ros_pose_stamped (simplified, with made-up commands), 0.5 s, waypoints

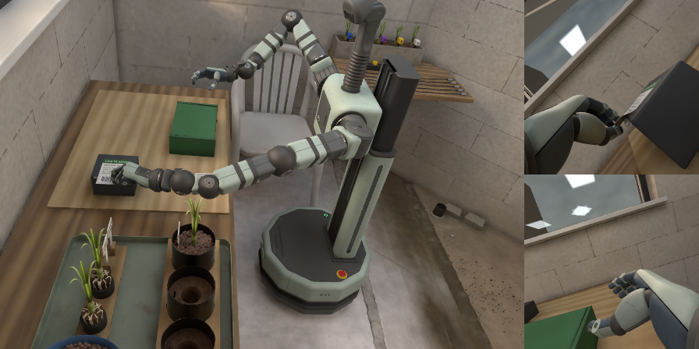R 577 -176 134, 51 81 -30, 86 -46 20, 60, tips 12 3 104, 17 76 105, 3 76 105, -10 76 102. L 791 376 88, 68 -17 -71, -69 17 -70, 0, tips 13 -36 104, 20 -48 105, 5 -47 104, -8 -34 48. Base. Camera 555 1327 903, -14 -77 -62, -99 7 13
right_pose: {position: {x: 0.5770, y: -0.1762, z: 0.1336}, orientation: {x: -0.660, y: -0.465, z: -0.544, w: 0.229}}
right_gripper: {position: 0.0601}
right_thumb: {thumb_x: 0.0122, thumb_y: 0.0029, thumb_z: 0.1044}
right_index: {index_x: 0.0173, index_y: 0.0756, index_z: 0.1053}
right_middle: {middle_x: 0.0032, middle_y: 0.0757, middle_z: 0.1051}
right_ring: {ring_x: -0.0102, ring_y: 0.0761, ring_z: 0.1019}
left_pose: {position: {x: 0.7911, y: 0.3761, z: 0.0880}, orientation: {x: -0.571, y: 0.727, z: -0.299, w: 0.236}}
left_gripper: {position: 0.0000}
left_thumb: {thumb_x: 0.0127, thumb_y: -0.0363, thumb_z: 0.1035}
left_index: {index_x: 0.0204, index_y: -0.0483, index_z: 0.1052}
left_middle: {middle_x: 0.0049, middle_y: -0.0473, middle_z: 0.1044}
left_ring: {ring_x: -0.0083, ring_y: -0.0344, ring_z: 0.0484}
base: {forward: 0.0000, left: 0.0000, turn_left: 0.000}

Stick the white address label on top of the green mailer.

right_pose: {position: {x: 0.5771, y: -0.1761, z: 0.1335}, orientation: {x: -0.660, y: -0.464, z: -0.544, w: 0.229}}
right_gripper: {position: 0.0600}
right_thumb: {thumb_x: 0.0117, thumb_y: 0.0027, thumb_z: 0.1046}
right_index: {index_x: 0.0176, index_y: 0.0757, index_z: 0.1051}
right_middle: {middle_x: 0.0033, middle_y: 0.0753, middle_z: 0.1051}
right_ring: {ring_x: -0.0101, ring_y: 0.0763, ring_z: 0.1019}
left_pose: {position: {x: 0.7912, y: 0.3724, z: 0.1038}, orientation: {x: -0.571, y: 0.728, z: -0.298, w: 0.234}}
left_thumb: {thumb_x: 0.0129, thumb_y: -0.0398, thumb_z: 0.1018}
left_index: {index_x: 0.0184, index_y: -0.0413, index_z: 0.1032}
left_middle: {middle_x: 0.0047, middle_y: -0.0448, middle_z: 0.1035}
left_ring: {ring_x: -0.0083, ring_y: -0.0359, ring_z: 0.0470}
